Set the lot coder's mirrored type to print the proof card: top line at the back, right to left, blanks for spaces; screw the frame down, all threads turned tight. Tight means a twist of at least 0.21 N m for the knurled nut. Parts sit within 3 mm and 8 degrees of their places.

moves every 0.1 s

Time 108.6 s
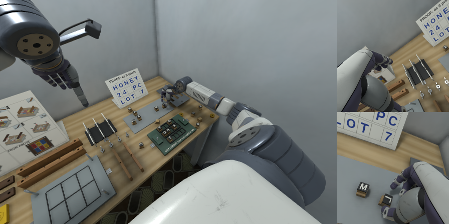C547 R490651407477596486450501587022t515521625i515573626m506544574r490541565l478539559e570601333 L429564327500600500565500424096t515512623i521394624m504394625r487393622l472396602e387535251

R500511499t500505500i500494500
R500507500t500505500i500494500
R500504500t500505500i500494500
Rt500505500i500494500
R500500500t500505500i500494500
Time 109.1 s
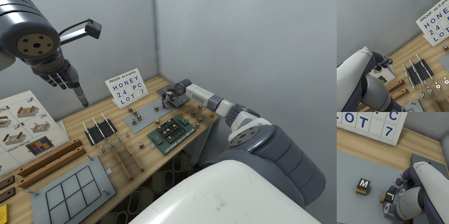C547 R490654407477596486451501587009t515529625i515564626m506544574r490541565l478539559e570603333 L429564327500600500565500424096t515512623i521394624m504394625r487393622l472396602e387535251

Rt500505500i500494500
Rt500503499i500496499
R500499500t501508497i502491497m500500498r500500499l501500499
R500495500t501514495i502486495m500500497r500500497l501500497
R500489500t501515495i502486495
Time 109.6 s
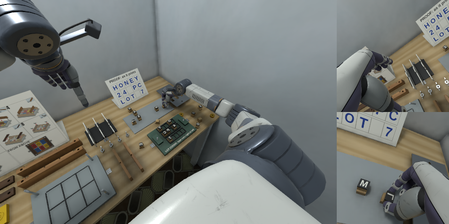C547 R490654407477596486451501587007t515530624i516561626m506544573r490541564l479539558e570602333 L429564327500600500565500424096t515512623i521394624m504394625r487393622l472396602e387535251

R500477500t501516495i502486495m500500497r500500497
R501469499499501500500t501515496m500500497r500500497l501501498
R502471495500504501500m500500497l501501498
R506481489500508500500m500500497r500500497l500501498
R513492477499517500500e527490490
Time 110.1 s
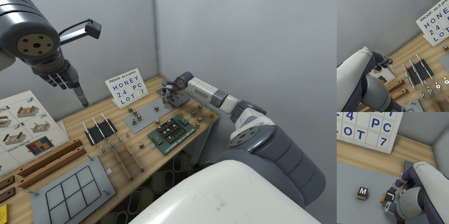C547 R491642405476596488456501590006t515531624i515561626m507544569r491541560l479540555e575598333 L429564327500600500565500424096t515512623i521394624m504394625r487393622l472396602e387535251

R519498467499525500500m500500497r499500497l500500498e533491483
R523501456500533500500e532496478
R525500450500537500500m500500497r500501498l500501498e526504475
R526500447500540500500e518512475
R526499448500541500500m500500497l500501499e508518477
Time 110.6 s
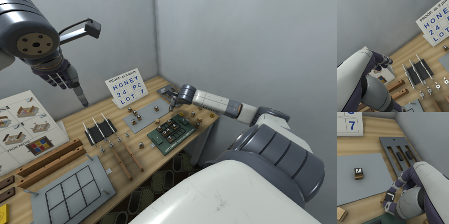C547 R502641384473596502510501599006t515531624i515561626m507544565r490541557l479541552e589597322 L429564327500600500565500424096t515512623i521394624m504394625r487393622l472396602e387535251

R527500449500541500500m500501498r499501499l500501499
R527501450499540500500
R524502453499536500500
R520502459499532499500
R515507470499524499500
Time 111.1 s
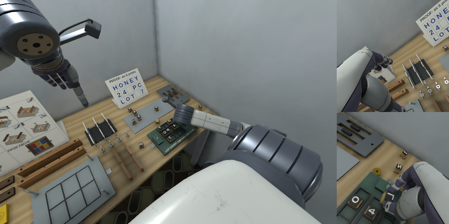C547 R515641361479596519568500573007t515531624i515561626m507545563r490542556l478542551e586610311 L429564327500600500565500424096t515512623i521394624m504394625r487393622l472396602e387535251

R509513481499515499500
R504517491499507499500e497507493
R501516497
R500511499
R500506500499500500500
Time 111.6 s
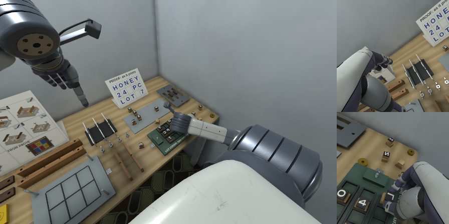C547 R518647356482596522578500563007t515531624i515561626m507545563r490542556l478542551e585615307 L429564327500600500565500424096t515512623i521394624m504394625r487393622l472396602e387535251

R500503500
hold
hold
hold
R500501500
R499503499500501499500
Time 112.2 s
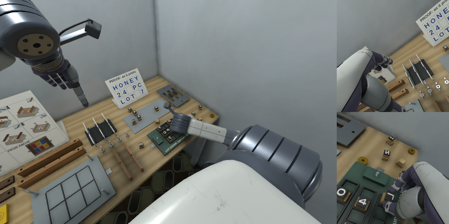C547 R518648356482596521578501563007t515531624i515561626m507545563r490542556l478542551e585615307 L429564327500600500565500424096t515512623i521394624m504394625r487393622l472396602e387535251

R499505499499502499500
R499506500
R500506500
R500506500
R501506500
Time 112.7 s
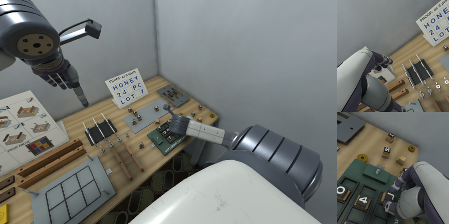C547 R518651356484597520579500562007t515531624i515561626m507545563r490542556l478542551e584616306 L429564327500600500565500424096t515512623i521394624m504394625r487393622l472396602e387535251

R500506500
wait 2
R500501500
hold
Rt502511497i502489497r500501500
R500500500t501504499i501496499
R500499500t500499500i500501500r500499500
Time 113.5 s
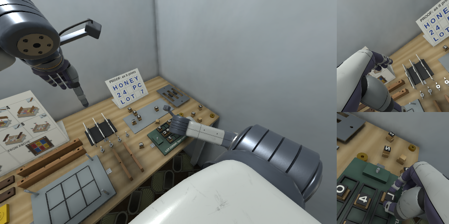C547 R518652356484597520579500562007t515531624i516561626m507545563r490542556l478542551e584616306 L429564327500600500565500424096t515512623i521394624m504394625r487393622l472396602e387535251

R500495500t499497500i499503500r500499500
R501490501t499495500i499505500
R505486503499497498500t500490500i500511500m500498503r500500503l501498502
R512485506497492497500t500493500i500509500m500499503r500499504l500499503e516480510
R525490513494485494500i500505500m500499508r500499508l501498506e532463510
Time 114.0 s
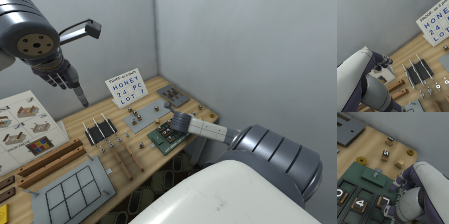C547 R520647357485597518576500565020t515522625i515571626m507544565r490541559l478540553e587613308 L429564327500600500565500424096t515512623i521394624m504394625r487393622l472396602e387535251

R537497519492479491500m500500508r500499506e543448508
R542503522491475489500l500500503
R540507521492475489500m499500504r500500502l500500502
R529510516495480492500r500500502l500500502
R518511510497487495500
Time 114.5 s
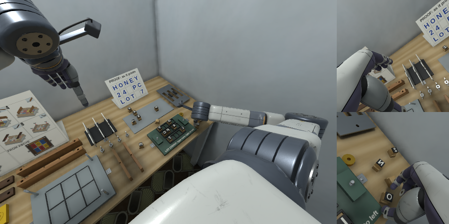C547 R538649365497600501546500589022t515521624i515572626m506543574r490540565l478540558e604588310 L429564327500600500565500424096t515512623i521394624m504394625r487393622l472396602e387535251

R509509505499494497500m500500501
R504505502
R501502500
hold
hold
hold
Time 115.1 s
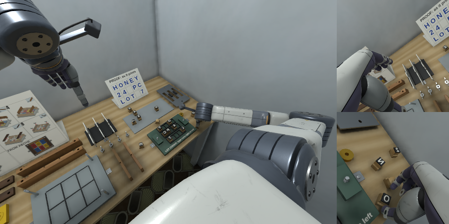C547 R541651367500600500541500591022t515521624i515572626m506543574r490540566l478539559e605586309 L429564327500600500565500424096t515512623i521394624m504394625r487393622l472396602e387535251

R500506500t500506500i500493500
R500512499e498502501
R500512499i500493500
R500507500t500505500i500493500
Rt500504500i500493500
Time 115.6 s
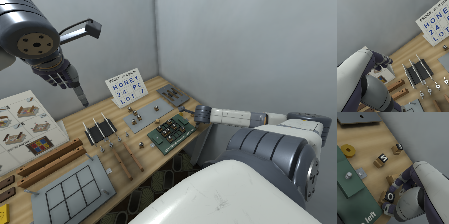C547 R541655366500600500541500591010t515528624i515563626m506543574r490540566l478539559e605587309 L429564327500600500565500424096t515512623i521394624m504394625r487393622l472396602e387535251

R500501500t500504500i500493500
Rt500504500i501493500
Rt501502499i501495498
Rt501508498i502491497m500500498r500500498l501500499
R500500500t501513496i502487495m500500497r500500497l501500497
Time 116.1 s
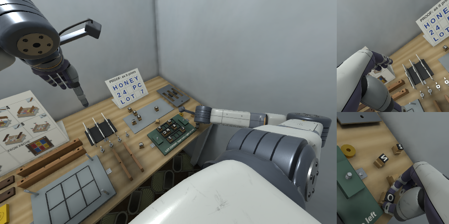C547 R541656366500600500541500591006t515529624i516558626m506543574r490540565l479539559e604588309 L429564327500600500565500424096t515512623i521394624m504394625r487393622l472396602e387535251

R500495500t501516495i502486495
R499487499500499500500t501516495i502485495m500500497r500500497
R497474498500496500500m500500497r500500497l500500498
R492465497500491500500m500500497l500500498
R485469493500483500500t502514496m500500497r500500497l500501498
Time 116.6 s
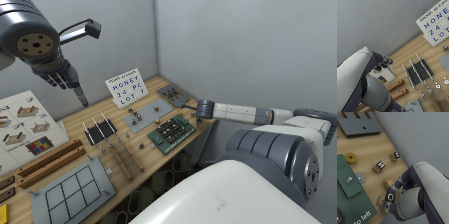C547 R539645365500600500533500594005t515531624i516558626m506544569r490540561l479540555e606584309 L429564327500600500565500424096t515512623i521394624m504394625r487393622l472396602e387535251

R478480489500475500500e506485499
R471490486500468500500i503485494m500500497r500501497l500501498e505485500
R466496484500463500500e503486502
R465500483500461500500m500500497r500501498l500501498e502489503
R466501483500461500500e500496502
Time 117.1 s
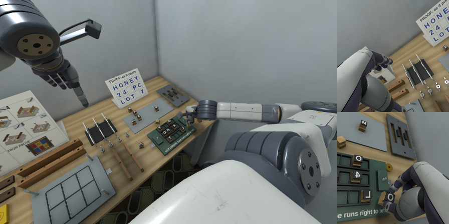C547 R525641359501600500481500598005t515530624i517558626m506544566r490541558l478541553e608577310 L429564327500600500565500424096t515512623i521394624m504394625r487393622l472396602e387535251

R468501485500464500500m500501497r500501498l500501498e498496506
R473501487500470501500e496489511
R480506491500478501500e495487514
R488511494499486501500r499502499
R494514497
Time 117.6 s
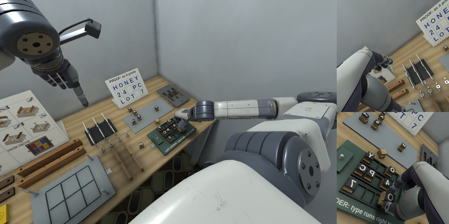C547 R513644353500600500438500578006t515530624i517558626m506545563r490542556l478542551e606572315 L429564327500600500565500424096t515512623i521394624m504394625r487393622l472396602e387535251

R498514499500498500500
R500511500
R500507500
hold
hold
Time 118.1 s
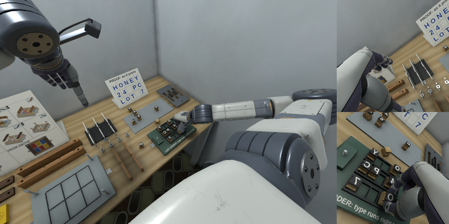C547 R512648353501600500437500578006t515530624i517558626m506545563r490543556l478542551e605571318 L429564327500600500565500424096t515512623i521394624m504394625r487393622l472396602e387535251

hold
R500501501500501501500
R500503501500504501500
R500505501501505501500t503515496
R500506500e498505500
R500506500e498501502
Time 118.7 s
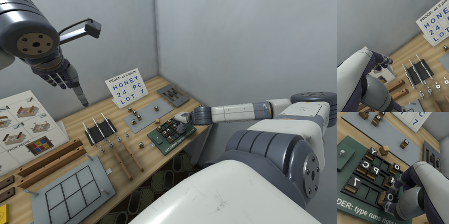C547 R512649353499600501441499581006t515530624i517558626m506545563r490543556l478542551e605573317 L429564327500600500565500424096t515512623i521394624m504394625r487393622l472396602e387535251

R500506500
R500507500
R500506500
R500503500
hold
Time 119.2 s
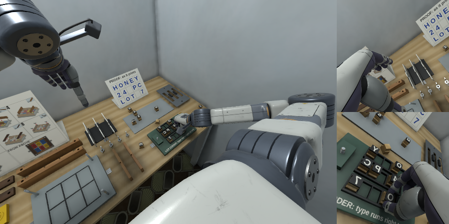C547 R512652353499600501441499581006t516530624i517558626m506545563r490543556l478542551e604575318 L429564327500600500565500424096t515512623i521394624m504394625r487393622l472396602e387535251

hold
Rt502510497i501490497
R500500500t500503499i500497499
R500496500t500499500i500501500
R501491501500501500500t500497500i500503500
R505487504t500495500i500506500m500500501
R512486509500502500500t500488500i499515499m500500502r500499502l500499501
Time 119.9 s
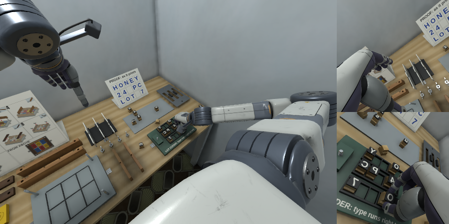C547 R513650353499600501442499581010t515528624i517560626m506545563r490543556l478542551e605572317 L429564327500600500565500424096t515512623i521394624m504394625r487393622l472396602e387535251

R524490518500503500500t500492500i499512499m500499507r500498506l501498505e513510473
R536495527500505500500t500497500i499507500m500500506r500498505l500498504e516525459
R547498535500507500500m500500506r500498507l501498506e513533454
R552500539499507499500m500500505e506536459
R550505537499507499500m500499504r500500504l501499504e501528471
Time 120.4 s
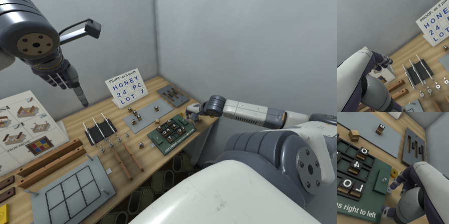C547 R531646368500600500449500586022t515521624i515572626m506544571r490540564l478539557e611583299 L429564327500600500565500424096t515512623i521394624m504394625r487393622l472396602e387535251

R543510532500506500500m500500502r500500502e499514486
R531513524501504500500m500500501
R519513515500502499500m500500501r500500501
R509510507500501499500
R503506502
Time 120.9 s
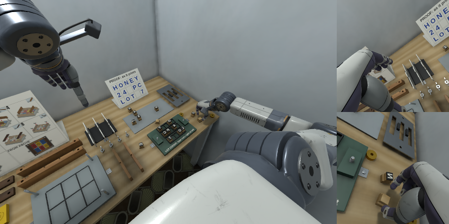C547 R546652378500600499455500589022t515521624i515572626m506544574r490540566l479539559e611586296 L429564327500600500565500424096t515512623i521394624m504394625r487393622l472396602e387535251

R500502500
hold
hold
hold
R500506500t500505500i500494500
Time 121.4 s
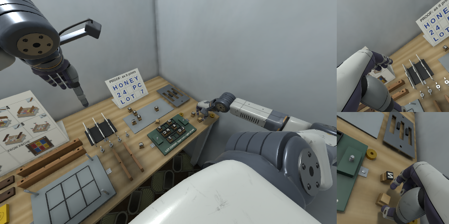C547 R546652378500600500455500589022t515521624i515572626m506543574r490540566l479539559e611587296 L429564327500600500565500424096t515512623i521394624m504394625r487393622l472396602e387535251

R500511500
R500512500i500494500
R499507500t500504500i500494500
Rt499504500i500494500
R500501500t499504500i500493500
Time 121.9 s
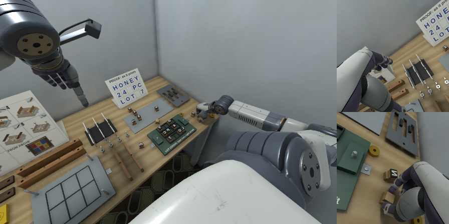C547 R546656378500600500455500589010t515528624i516563626m506544574r490540566l479539559e610588296 L429564327500600500565500424096t515512623i521394624m504394625r487393622l472396602e387535251

Rt499504500i500493500
Rt500504500i501493500
Rt501502499i501496498
R500499500t501508498i501491497m500500498r500500498l500501499
R500495500t502514496i502487495m500500497r500500497l501500497
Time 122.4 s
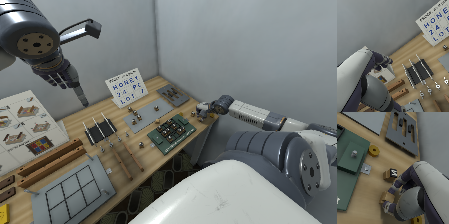C547 R546656378500600500455500589007t515529624i516558626m506544573r490540565l478539559e610588296 L429564327500600500565500424096t515512623i521394624m504394625r487393622l472396602e387535251

R499487499t501516495i502486495
R495475496500499500500t501516495i502485494m500500497r500500497l501501497
R489465491500498500500m500500497r500500497l501501497e502500494
R477469482500496500500i503485495m500500497e499508494
R466479473500495500500t502515496m500500497r500500497l500500498
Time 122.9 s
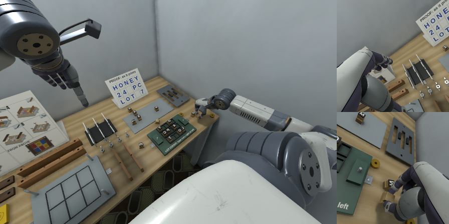C547 R541644374500600500453500588005t515530624i516558626m507544569r490540561l479540555e611588294 L429564327500600500565500424096t515512623i521394624m504394625r487393622l472396602e387535251

R456490466500494500500
R451497462500493500500m500500497r500501497l500500498
R448500459500493500500
R448500459500493500500m500500497r500501498l500501498
R452500463499493500500
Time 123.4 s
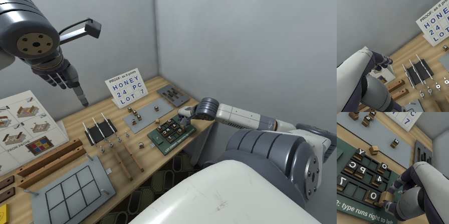C547 R514641354500600501442500581005t515531624i517558626m507544565r490541557l479540552e606593300 L429564327500600500565500424096t515512623i521394624m504394625r487393622l472396602e387535251

R459501468499494501500
R471506477500496501500m500501498r500501499l500501499
R481511485500497500500
R491514493
R497514498
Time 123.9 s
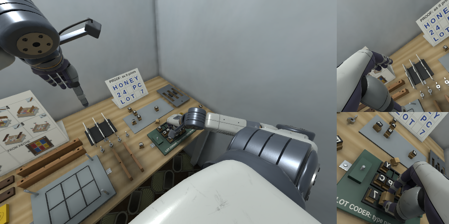C547 R503646345501600500437500578006t515531624i517558626m507545563r490542556l478541551e599600306 L429564327500600500565500424096t515512623i521394624m504394625r487393622l472396602e387535251

R500511500
R501507500
hold
hold
hold
R500501500500501501500t503515496r499501499
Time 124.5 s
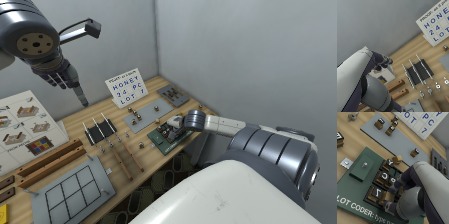C547 R503648345500600500437500578006t515531624i517558626m507545563r490542556l478541551e599601304 L429564327500600500565500424096t515512623i521394624m504394625r487393622l472396602e387535251

R499504500500504501500
R499506500500506501500
R500506500
R500506501500502500500
R500506501
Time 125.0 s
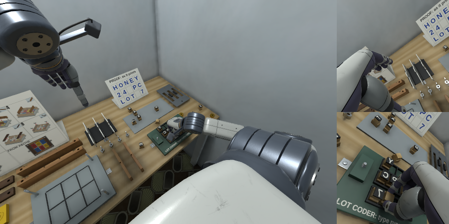C547 R503651345499600500442499582006t516531624i517558626m507545563r489543556l478542550e598604302 L429564327500600500565500424096t515512623i521394624m504394625r487393622l472396602e387535251

R500506500
R500505500e501498500
R500504500
hold
hold
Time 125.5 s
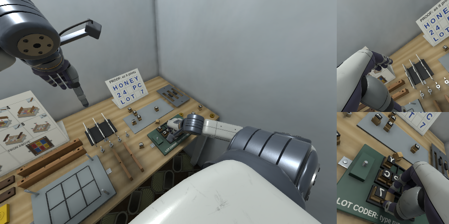C547 R503653345499600500442499582006t516531624i517558626m507545563r489543556l478542550e598605302 L429564327500600500565500424096t515512623i521394624m504394625r487393622l472396602e387535251

Rt503514496
R500502500t501507499i500493498
R500500500t500499500i500501500
R500496500t500498500i500503500
R499491500500499500500t500496500i500504500
R496486499500496500500t500489499i499514499m500499503r500498502l500499502
R491485498500492500500m500499504r500499504l500499503
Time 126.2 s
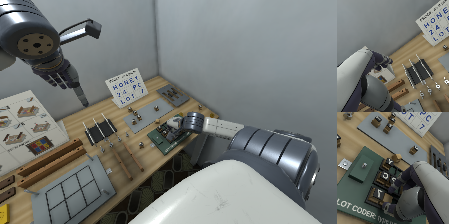C547 R502649345499600500441499580014t515526625i517564626m507545563r489542556l478541551e598603303 L429564327500600500565500424096t515512623i521394624m504394625r487393622l472396602e387535251

R482490495500485500500t500495500i499509500m500498508r501497505l501498506
R473495493500478500500i499502500m500499507r500499506l501498505
R465498491500471500500t500502500m500500506r500500504l501500502
R460498490500467500500m500501504r500500504l500500502
R458499489500465500500r500500502
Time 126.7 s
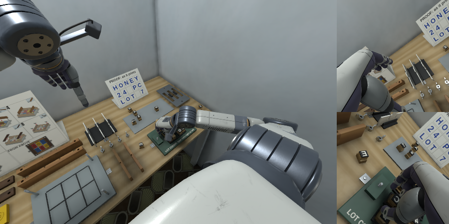C547 R491646342500600500417500556022t515521624i515572626m507543572r490540563l478539556e592600316 L429564327500600500565500424096t515512623i521394624m504394625r487393622l472396602e387535251

R457499488500465500500r500500502
R457499488500465501500r500500502l501500502
R458500489500465501500
R462504490499468500500e457517516
R467509491500472500500
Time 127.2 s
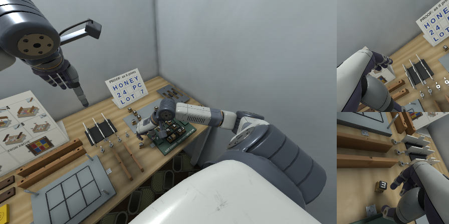C547 R468647336500600500400500493022t515521624i515572626m507544574r490540566l479539559e572606328 L429564327500600500565500424096t515512623i521394624m504394625r487393622l472396602e387535251

R476512492500480500500
R485511495500487501500
R494508498
R498505500500498500500
R500503500
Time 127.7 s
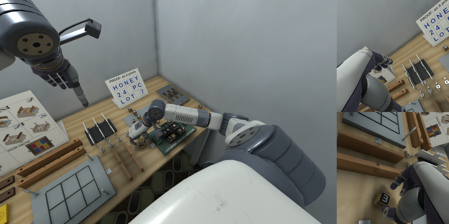C547 R460651334500600500404500472022t515521624i515572626m507544574r490540566l479539559e563610330 L429564327500600500565500424096t515512623i521394624m504394625r487393622l472396602e387535251

hold
hold
R501506500t500504501i500494500
R501511499
R501512499t500504500i500494500
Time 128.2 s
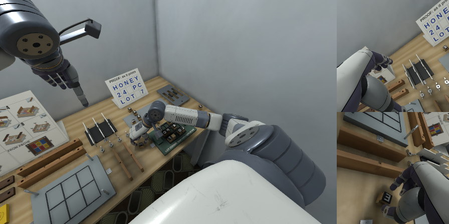C547 R461653334500600500404500472019t515523625i515570626m507544574r490540566l479539559e563611329 L429564327500600500565500424096t515512623i521394624m504394625r487393622l472396602e387535251

R500507500t500506500i500494500
Rt499506500i500494500
R500501500i500494500
Rt500505500i501493500
Rt500506500i501493500
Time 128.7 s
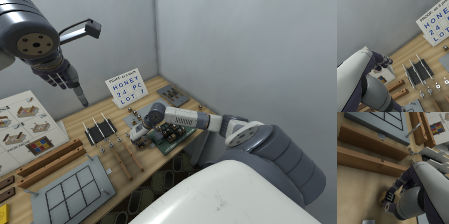C547 R461655333500600500404500472007t515530625i515561626m507544574r490540566l479539559e563611328 L429564327500600500565500424096t515512623i521394624m504394625r487393622l472396602e387535251

Rt501504499i501495499
R500499500t501510497i501491496m500500498r500500498l500500499
R500495500t501515495i502486494m500500497r500500497l500500497
R501488501500501500500t501516494i502485494
R504475504500504500500t502516495m500500497r500500497
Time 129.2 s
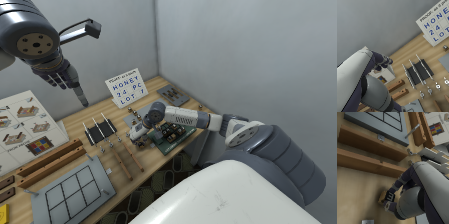C547 R461654333500600500404500472005t515532625i516559626m507544572r490540564l479539557e563611329 L429564327500600500565500424096t515512623i521394624m504394625r487393622l472396602e387535251

R508465507500509500500t502516495i503484495m500500497r500500497l501501498
R515468515500518500500m500500497l501501498
R523479523500527500500m500500497r500500497l501501498
R529491529500534500500m500500497l500500498
R533497532500539500500m500500497r500501497l500500498
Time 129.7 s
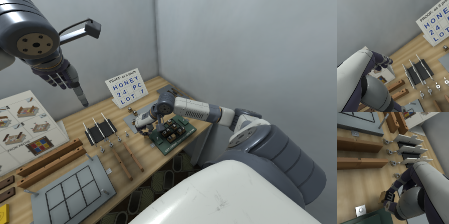C547 R468641341500600500400500502005t515532624i517559626m507544567r490540560l479540554e574604329 L429564327500600500565500424096t515512623i521394624m504394625r487393622l472396602e387535251

R534500534500541500500
R534500534500541500500m500500497r500501498l500501498e522497485
R531500532500538500500e515502485
R527501527500533500500m500501498r500501498
R520507520500524500500
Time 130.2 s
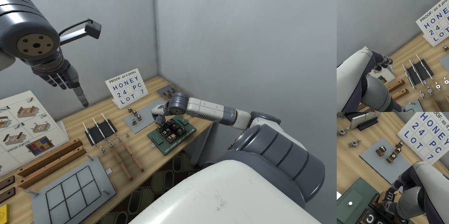C547 R484641357499600500423500564005t515532624i517559626m507544563r490541557l478541552e584602322 L429564327500600500565500424096t515512623i521394624m504394625r487393622l472396602e387535251

R512512512500516499500
R506515506r499501499
R502515502
R500511500
R500506500
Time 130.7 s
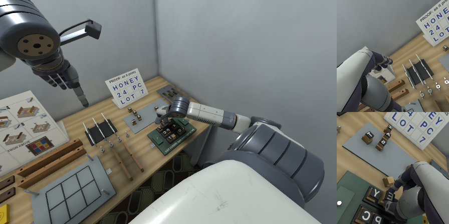C547 R489647362500600500437500578005t515532624i517559626m507545563r490542556l478541551e585605319 L429564327500600500565500424096t515512623i521394624m504394625r487393622l472396602e387535251

hold
R499501500
hold
hold
hold
R501501499501502501500t503515496r500501500
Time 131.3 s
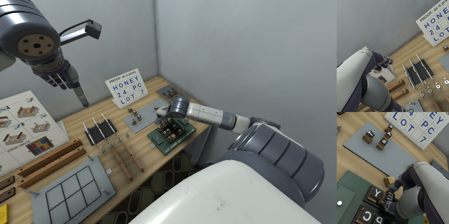C547 R489648362500600500437500578005t515532624i517559626m507545563r490542556l478541551e584606319 L429564327500600500565500424096t515512623i521394624m504394625r487393622l472396602e387535251

R501504499502505502500
R501506499502506502500
R500506500502504501500
R500506501
R500506500
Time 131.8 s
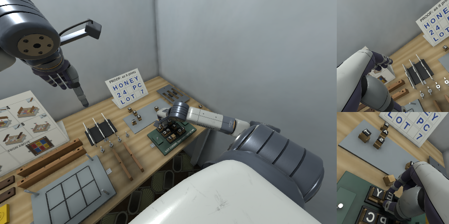C547 R489650362498600503442496582005t516532625i517559626m507545563r490543556l478541551e584608316 L429564327500600500565500424096t515512623i521394624m504394625r487393622l472396602e387535251

R500507500
R500506500
hold
hold
hold
Rt502509498i501491497
